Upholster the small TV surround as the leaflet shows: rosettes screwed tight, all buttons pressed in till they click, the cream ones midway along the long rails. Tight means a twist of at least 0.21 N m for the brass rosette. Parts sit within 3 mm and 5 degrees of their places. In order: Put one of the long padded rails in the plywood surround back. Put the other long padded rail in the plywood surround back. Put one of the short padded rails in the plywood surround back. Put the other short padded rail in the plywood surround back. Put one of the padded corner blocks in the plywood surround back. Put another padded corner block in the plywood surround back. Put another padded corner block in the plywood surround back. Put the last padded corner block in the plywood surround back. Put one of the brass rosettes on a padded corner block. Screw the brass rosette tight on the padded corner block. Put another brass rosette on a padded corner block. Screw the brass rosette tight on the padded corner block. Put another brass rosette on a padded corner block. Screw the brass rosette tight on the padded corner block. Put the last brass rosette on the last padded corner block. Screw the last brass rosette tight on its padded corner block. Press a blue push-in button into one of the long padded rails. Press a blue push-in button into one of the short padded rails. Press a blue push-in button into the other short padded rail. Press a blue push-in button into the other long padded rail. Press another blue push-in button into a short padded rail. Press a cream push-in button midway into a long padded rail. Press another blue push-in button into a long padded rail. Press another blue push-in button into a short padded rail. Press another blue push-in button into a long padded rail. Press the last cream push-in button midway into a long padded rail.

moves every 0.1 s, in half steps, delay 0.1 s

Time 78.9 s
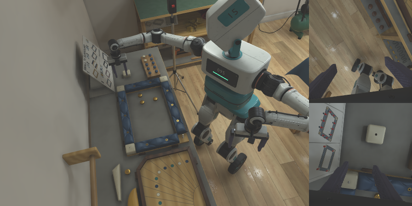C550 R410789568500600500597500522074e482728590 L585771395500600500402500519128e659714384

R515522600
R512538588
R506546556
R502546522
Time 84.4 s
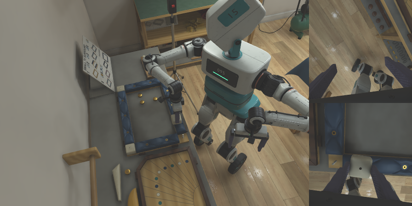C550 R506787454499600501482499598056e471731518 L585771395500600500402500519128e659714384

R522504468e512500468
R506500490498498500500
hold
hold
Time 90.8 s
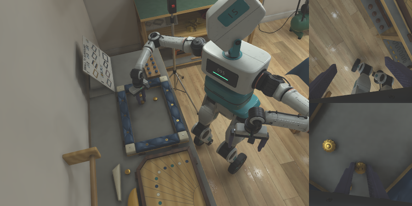C550 R446811513500600499426499432031e477732581 L585771395500600500402500519128e659714384

R500500500502500498490
R500500500500500500490
hold
hold
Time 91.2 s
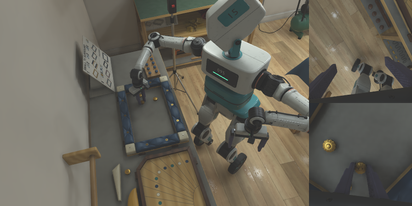C550 R446811513500600500426500432031e477732581 L585771395500600500402500519128e659714384

hold
hold
R500468500
R498436502
R484418510500492500500
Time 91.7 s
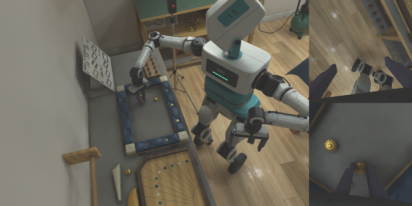C550 R446805514500600499426500432031e477730582 L585771395500600500402500519128e659714384

R466418518502482500500
R442442532502470500500
R422472546500458500500
R404490557500450500500
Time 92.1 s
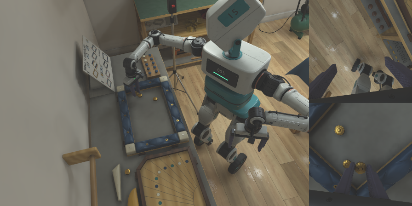C550 R436792519501600500439500421031e477728582 L585771395500600500402500519128e659714384

R396498559500446502500
R394504559502446502500e486498470
R398508559502448504500e480496460
R416510548502456504500
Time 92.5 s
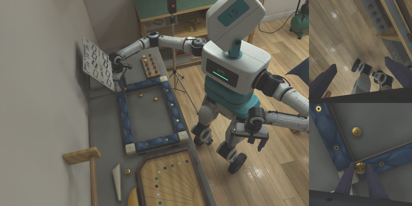C550 R412792533502600499480500402031e473728575 L585771395500600500402500519128e659714384

R438508536502466504500
R466504518502482504500
R488502506
hold
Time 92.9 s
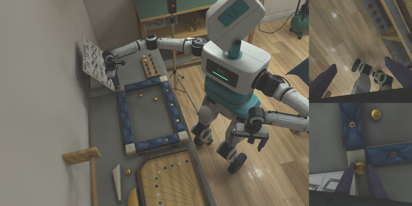C550 R403793538500600500495500400031e471728570 L585771395500600500402500519128e659714384

R500500500500500500500
hold
hold
R514508510
R524516520
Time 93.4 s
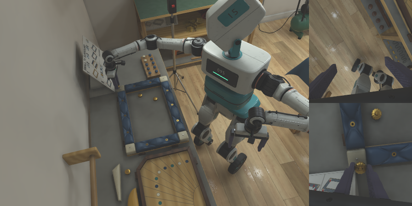C550 R404794539500600500495500400031e472728572 L585771395500600500402500519128e659714384

R518518518
R506518506
R500518500
R500516500
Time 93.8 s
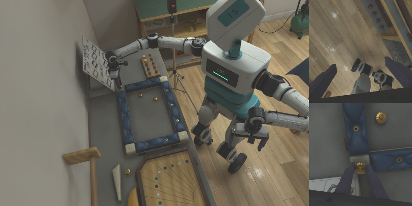C550 R407798541500600500495500400031e474729575 L585771395500600500402500519128e659714384

R500508500
hold
hold
R500504498500542500500
R500504498500586500500
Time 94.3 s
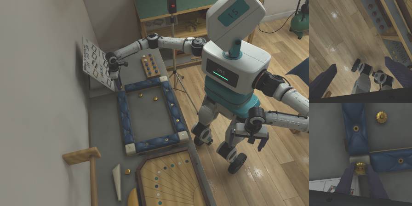C550 R407799542500600500491500400031e474729575 L585771395500600500402500519128e659714384

R500504500500602500500
R500504500498602500500
R500504500498602500500
R500504500500604498500
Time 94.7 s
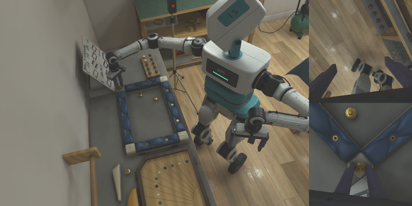C550 R407799542500600500425500434031e474730575 L585771395500600500402500519128e659714384

R500504500500604500500
R500504500500604500500
R500504500500604500500
R500504500500602500500e502496502
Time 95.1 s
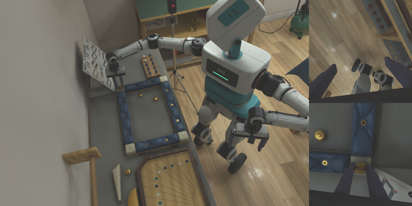C550 R406799542500600500400500506031e474730575 L585771395500600500402500519128e659714384

R500504500498602500500
R500504500498604500500
R500504500500604498500
R500504500500602498500
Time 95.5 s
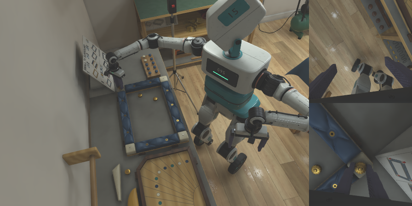C550 R406799542499600500433500574031e474730575 L585771395500600500402500519128e659714384

R500504500500602500500
R500504500500604500500
R502504500498604500500
R502504500498604500500
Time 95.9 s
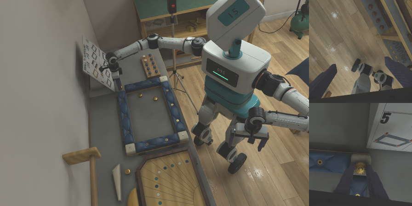C550 R406799542500600501505500600031e474730575 L585771395500600500402500519128e659714384

R502504498500602498500
R500504498500602498500e496496494
R500504498498604498500
R500504500498604500500
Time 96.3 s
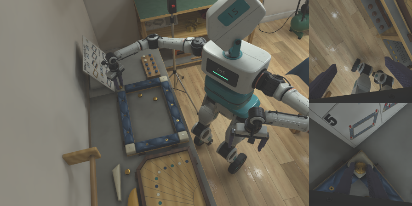C550 R406799542500600500573500568031e474730575 L585771395500600500402500519128e659714384

R500504498500602500500
R500504498500602500500
R500504498500604500500
R500504498500604498500
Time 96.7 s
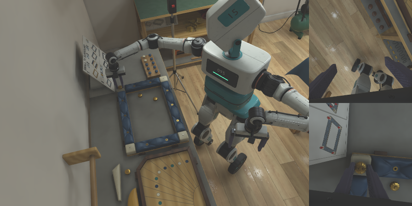C550 R406799542500600500600500497031e474730575 L585771395500600500402500519128e659714384

R500504498498602500500
R500504498498596500500
R500504498500560498500
hold
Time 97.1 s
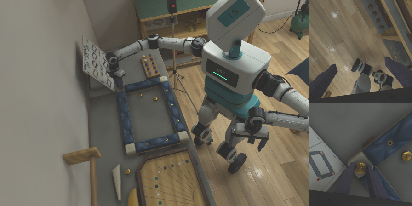C550 R406799542500600500573500432031e474731575 L585771395500600500402500519128e659714384

R500504498500504500500
hold
hold
R500504498498500500510
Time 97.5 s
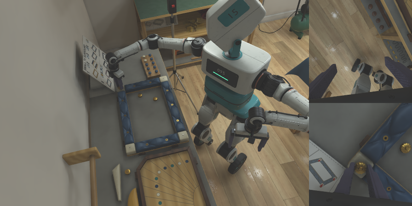C550 R407799542500600501570500429031e474731575 L585771395500600500402500519128e659714384

R500504498498500500509
hold
hold
R500500500500492500500
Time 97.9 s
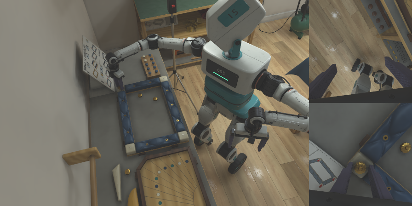C550 R406800541500600500570500429041e474731575 L585771395500600500402500519128e659714384

R500500502500454500500
R500500502500414500500
R500500500500396500500
R500500500500392500500
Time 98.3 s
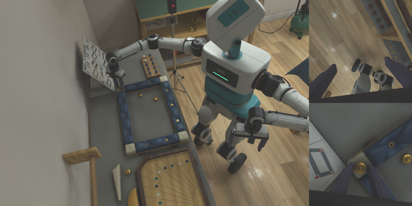C550 R406800542500600500594500466040e474731575 L585771395500600500402500519128e659714384

R500500500500390500500e498492498
R500500500500392502500
R498498500500392502500
R500500500500392502500
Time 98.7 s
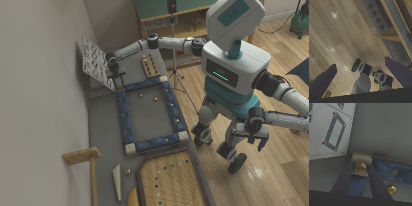C550 R407800542500600500589500546040e474730575 L585771395500600500402500519128e659714384

R500500500500392500500
R500500500500392500500
R498498498500392502500
R500500500500392502500
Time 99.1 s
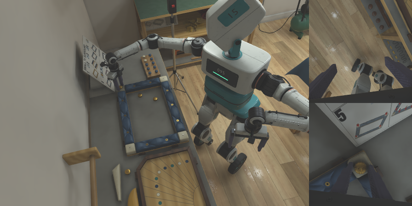C550 R406800541500600500526500597040e474730575 L585771395500600500402500519128e659714384

R500500502500392500500
R500500500500392500500
R500500498500392500500
R500500500500392502500
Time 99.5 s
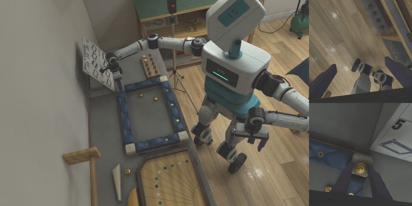C550 R406799541500600500456500590040e474730575 L585771395500600500402500519128e659714384

R500498500500392502500
R500498502500392500500
R500500500500392500500e498494498
R500500498500392500500
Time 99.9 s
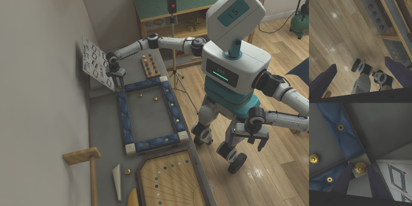C550 R407799542500600500402500518040e474730576 L585771395500600500402500519128e659714384

R500500500500392500500
R500500500500392500500
R500500500500392500500
R500500500502392500500
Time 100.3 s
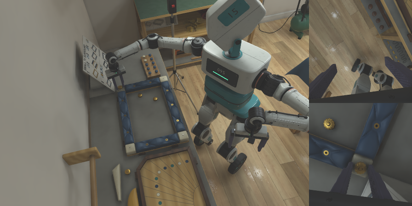C550 R406799541500600499420500440040e474730575 L585771395500600500402500519128e659714384

R500500500500392502500
R500500500500392500500
R500500502500392500500
R500500498500400500500
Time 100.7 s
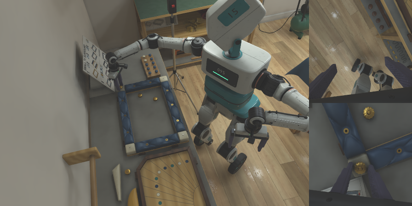C550 R406799542500600500490500400040e474730575 L585771395500600500402500519128e659714384

R500500500500438500500
R500500500500478500500
hold
R500500500500502502460
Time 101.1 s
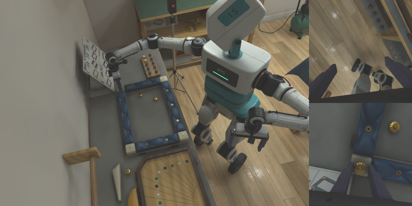C550 R406799541501600500528499404040e474730575 L585771395500600500402500519128e659714384

hold
R500500500500500500500
R500500500
hold
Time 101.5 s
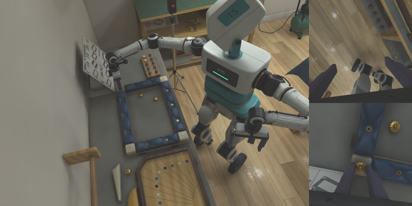C550 R406799542500600500528500404030e474730575 L585771395500600500402500519128e659714384

hold
R500500500500508500500
R500500500500546500500
R500500500500586500500
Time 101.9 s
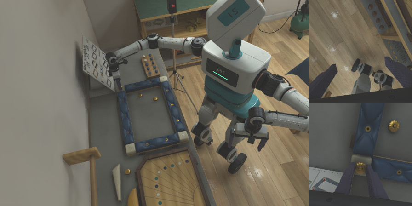C550 R406799542500600500513500401030e474730575 L585771395500600500402500519128e659714384

R500500500500604498500e496494496
R500500500500608498500
R500500500500608500500
R500500500500608500500
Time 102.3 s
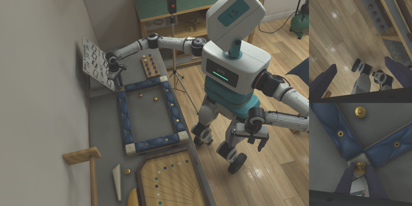C550 R406799542500600500437500422030e474729575 L585771395500600500402500519128e659714384

R500500500500608500500
R500500500500608500500
R500500500500608500500
R500500500500608500500
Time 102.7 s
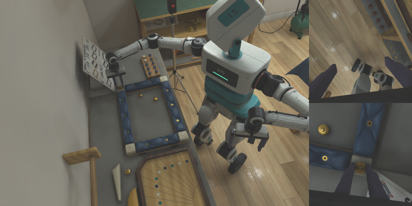C550 R406799542500600500400500493030e474730575 L585771395500600500402500519128e659714384

R500500500500608500500
R500500500498610500500
R500500500498610500500
R500500500500608498500
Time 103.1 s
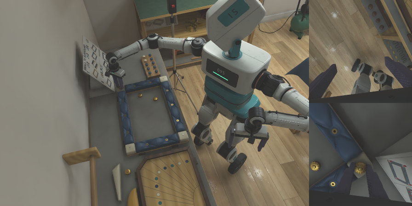C550 R406799542499600500428499569030e474730576 L585771395500600500402500519128e659714384

R500500500500608498500
R500500500498608500500e500496502
R500500500498608500500
R500500500500608500500
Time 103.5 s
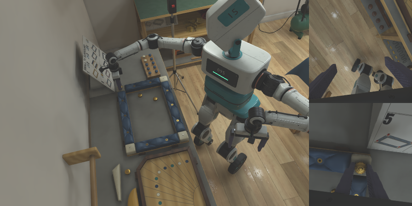C550 R406799542500600500501500600030e474730575 L585771395500600500402500519128e659714384

R500500500500608500500
R500500500500608500500
R500500500500608500500
R500500500500608500500
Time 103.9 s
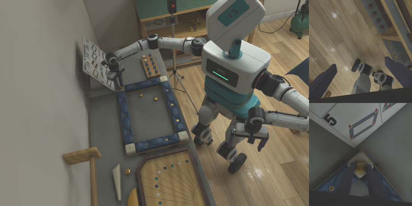C550 R406799542500600500574500567030e474731575 L585771395500600500402500519128e659714384

R500500500500608500500
R500500500500608500500
R500500500500608500500e500496500
R500500500500608500500
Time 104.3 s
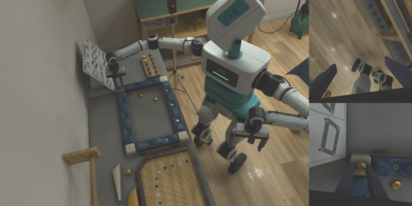C550 R406799542500600501600500491030e474731575 L585771395500600500402500519128e659714384

R500500500498608500500
R500500500500602500510
R500500500500564500500
hold
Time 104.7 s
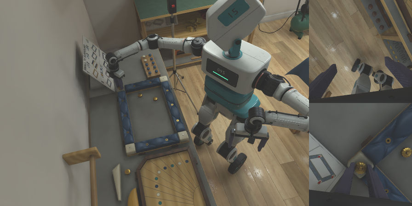C550 R406799542500600500571500430030e474731575 L585771395500600500402500519128e659714384

hold
hold
hold
R500500500500454500500
R500500500500408500500
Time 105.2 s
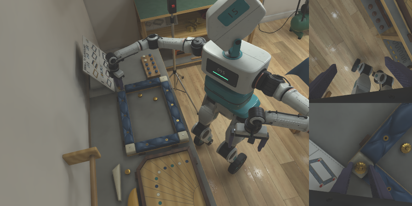C550 R406799542500600500574500433040e474731575 L585771395500600500402500519128e659714384

R500500500500394500500
R500500500500392500500
R500500500500392500500
R500500500500392500500
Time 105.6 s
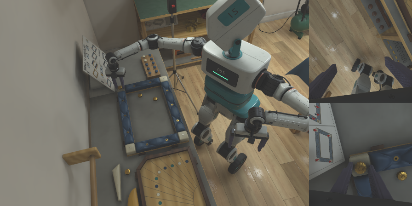C550 R406799542500600500600500497040e474731575 L585771395500600500402500519128e659714384

R500500500500392502500
R500500500500392502500e500492504
R500500500500392500500
R500500498500392500500
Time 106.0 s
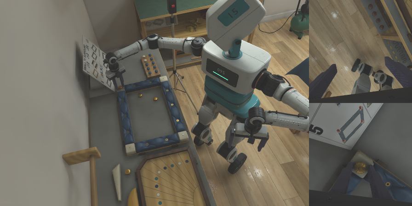C550 R407799542500600500562500578040e474730575 L585771395500600500402500519128e659714384

R500500498500392502500
R500500500500392502500
R498500502500392500500
R498500500500392500500
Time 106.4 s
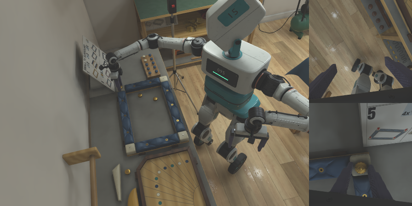C550 R407799542500600500485500599040e474730575 L585771395500600500402500519128e659714384

R500500500500392500500
R500500500500392500500
R500500500500392500500
R500500500500392502500
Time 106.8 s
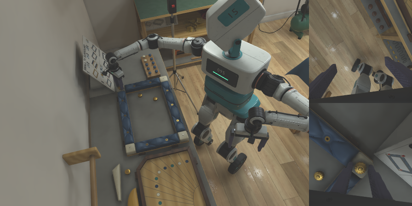C550 R406799541500600500417500556040e474730575 L585771395500600500402500519128e659714384

R500500500500392502500
R500500500500392500500
R500500498500392500500
R500500500500392500500e500494500
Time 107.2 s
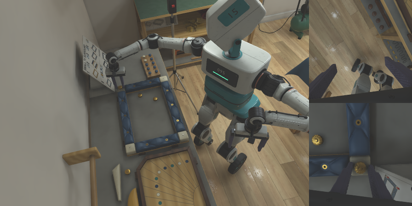C550 R406799541500600500403500477040e474730575 L585771395500600500402500519128e659714384

R500500502500392500500
R500500500500394500500
R502500498502392500500
R500500500502392500500
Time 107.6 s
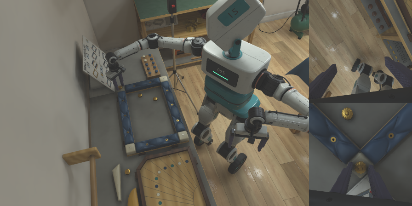C550 R406799541500600499450500413040e474730575 L585771395500600500402500519128e659714384

R500500500500392500500
R500500500500400500500
R500500500500438500500
R500500500500478500500
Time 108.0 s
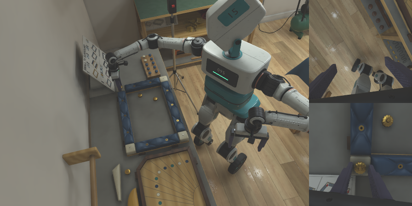C550 R406799541500600500524500403040e474730575 L585771395500600500402500519128e659714384

hold
R500500500500502500460
hold
R500500500500500500500
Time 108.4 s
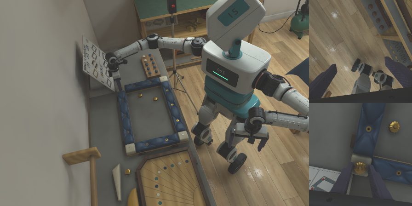C550 R406799541501600500527500404040e474730575 L585771395500600500402500519128e659714384

hold
hold
hold
R500500500500508500500
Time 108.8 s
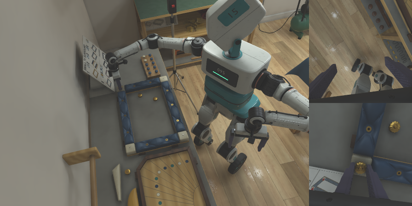C550 R406799542500600500527500404030e474730575 L585771395500600500402500519128e659714384

R500500500500546500500
R500500500500586500500
R500500500500604500500
R500500500500608500500
